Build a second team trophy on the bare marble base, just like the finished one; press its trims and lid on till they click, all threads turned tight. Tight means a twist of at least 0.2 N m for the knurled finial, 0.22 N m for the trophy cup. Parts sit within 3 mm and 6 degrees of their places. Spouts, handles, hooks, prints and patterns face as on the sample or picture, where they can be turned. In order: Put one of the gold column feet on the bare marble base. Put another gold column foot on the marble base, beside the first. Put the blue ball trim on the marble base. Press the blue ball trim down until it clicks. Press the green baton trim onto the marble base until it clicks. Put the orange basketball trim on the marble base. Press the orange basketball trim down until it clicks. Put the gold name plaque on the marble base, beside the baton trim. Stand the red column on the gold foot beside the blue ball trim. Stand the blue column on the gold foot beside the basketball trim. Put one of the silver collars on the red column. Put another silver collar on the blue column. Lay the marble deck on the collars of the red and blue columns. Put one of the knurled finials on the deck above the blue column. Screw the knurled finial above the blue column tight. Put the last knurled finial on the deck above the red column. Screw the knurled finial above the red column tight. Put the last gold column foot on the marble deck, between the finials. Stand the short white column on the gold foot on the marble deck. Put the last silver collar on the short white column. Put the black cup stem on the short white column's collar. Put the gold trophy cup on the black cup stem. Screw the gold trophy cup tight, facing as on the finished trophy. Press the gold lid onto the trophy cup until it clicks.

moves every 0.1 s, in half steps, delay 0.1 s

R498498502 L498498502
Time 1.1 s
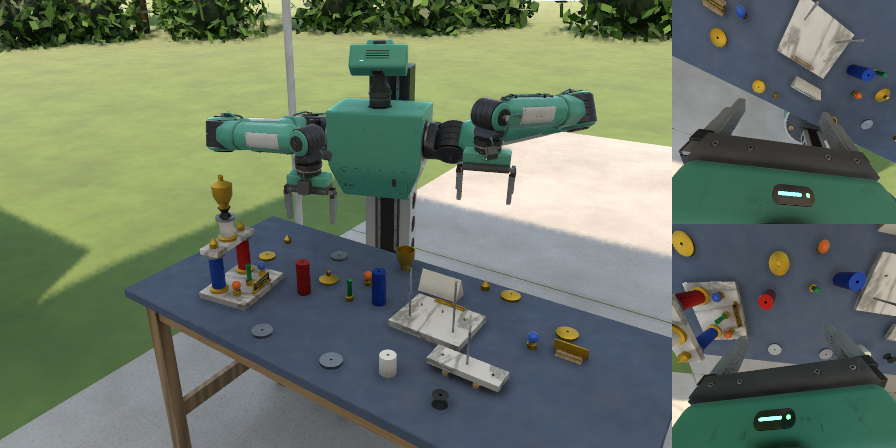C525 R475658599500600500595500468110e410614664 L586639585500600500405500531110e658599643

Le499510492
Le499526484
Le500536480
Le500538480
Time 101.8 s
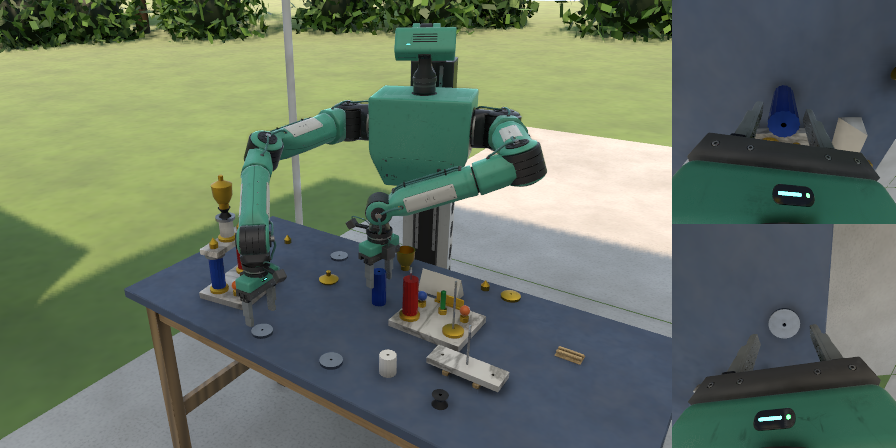C525 R442707560500600500445500416075e442624650 L521701592500600500574500567060e609616589

R502498502 L502498502500502500460
L502498502500500500460
L502498500498500500490
L500498500498500500490
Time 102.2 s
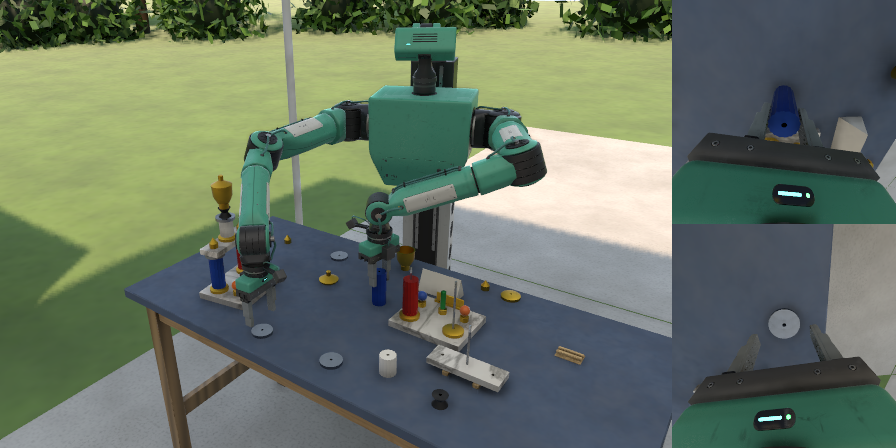C525 R442707560500600500445500416075e442624650 L521701592500600499574500567039e609616589

L500498502500500500490
hold
hold
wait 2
L502480502
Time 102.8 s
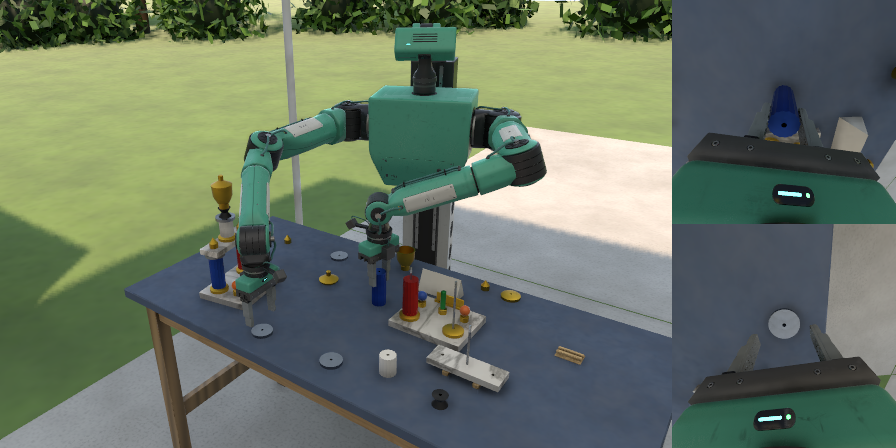C525 R442707560500600500445500416075e442624650 L521701592501600500574500567039e609616589

L502460502
L504438499
L507424495500502500500e515458503
L516412485500506500500e523454504
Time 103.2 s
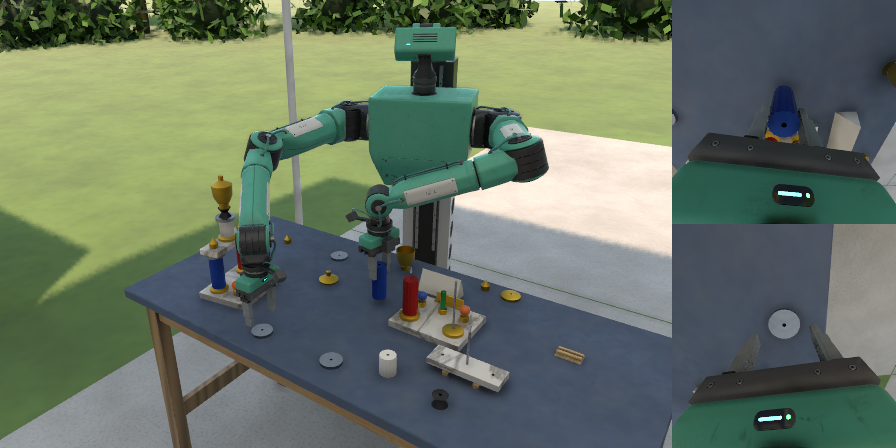C525 R442707560500600500445500416075e442624650 L522689591500600499575500566039e612610590

L526408477500510500500e533458504
L537408467500514500500e542462505
L544412461500516500500e544466506
L545412459500516500500e544470506
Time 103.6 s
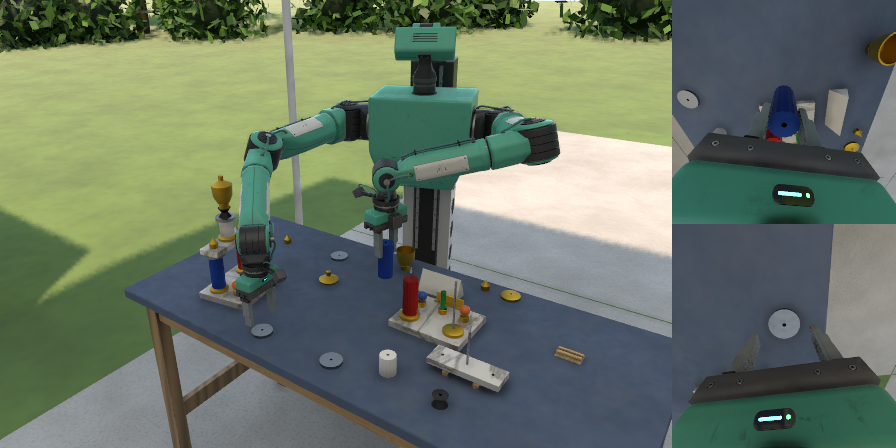C525 R442707560500600500445500416075e442624649 L528672586500600499580500560039e621601591

L545414459500516500500e540472507
L545414455500516500500e538472509
L549420454500518500500e536478510
L553432447500522500500e536486508
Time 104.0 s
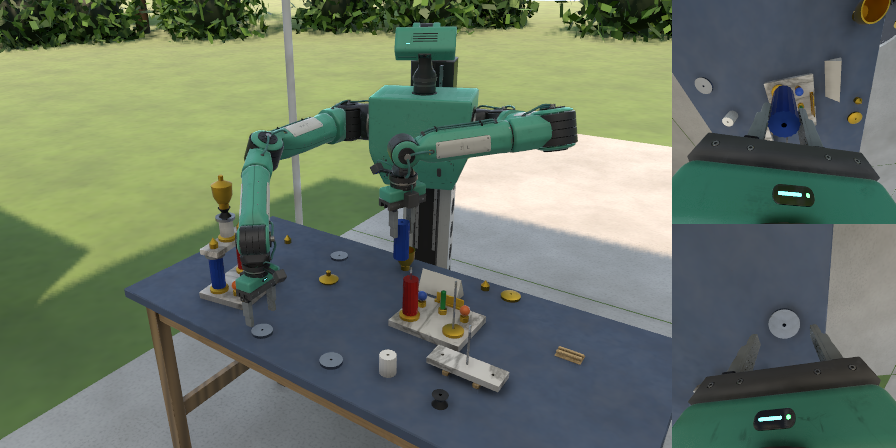C525 R442707560500600500445500416075e442624650 L539652575500600500588500548039e630594593

L562450440500524500500e538496505
L569474434500526500500e541508503
L573496432500526500500e541518501
L573514432498526500500e536524499
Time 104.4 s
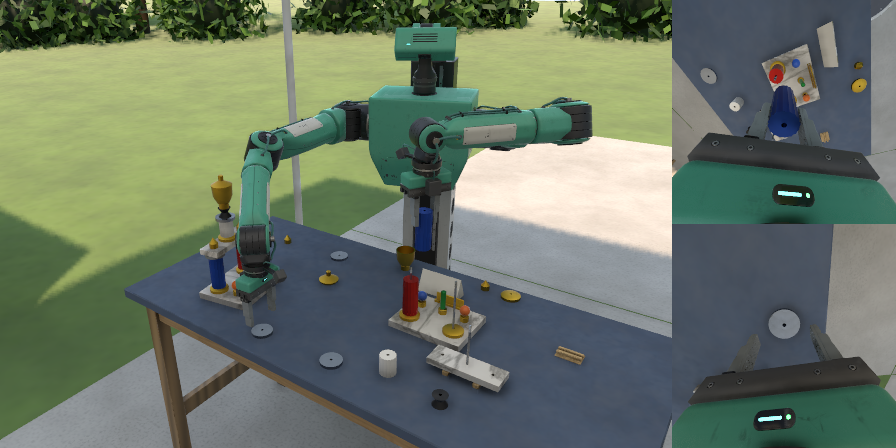C525 R442707560500600500445500416075e442624649 L551645563500600500594500533039e640595594

L568522437498526498500e528526499
L552532450500520498500e520528498
L535538467500514500500e511526496
L517538485
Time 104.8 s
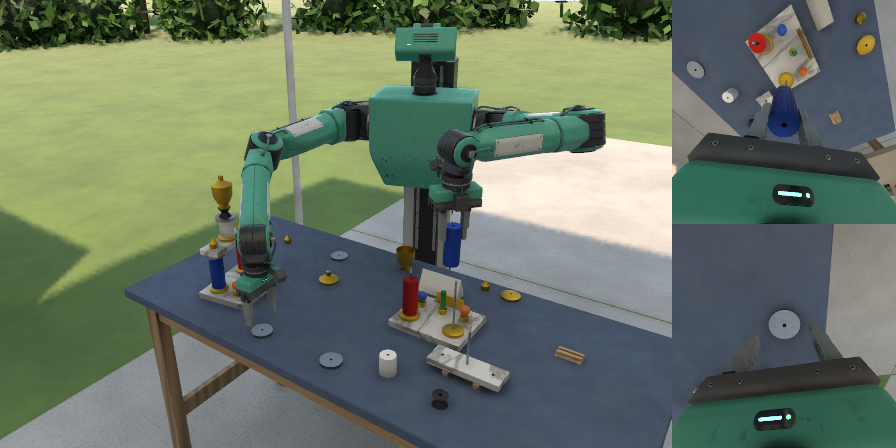C525 R442707560500600500445500416075e442624650 L564652549500600501599500516039e646600594

L508534497
L500520502
hold
hold
